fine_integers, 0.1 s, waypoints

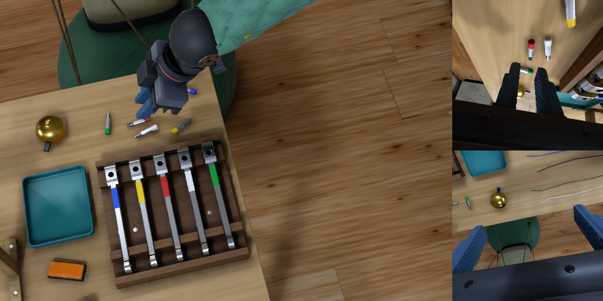R 577 -280 270, 0 0 -100, 0 -100 0, 110. L 561 -3 55, -5 -53 -85, 100 -9 0, 20. Camera 1170 48 1071, -43 6 -90, 22 97 -4
57709,-27973,26966,-31409,-7,29,11000,56102,-268,5497,20035,18248,-5735,2000

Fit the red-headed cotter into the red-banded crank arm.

57721,-27895,26985,-31419,-7,15,11000,55853,-265,3755,17605,18741,-6325,2000
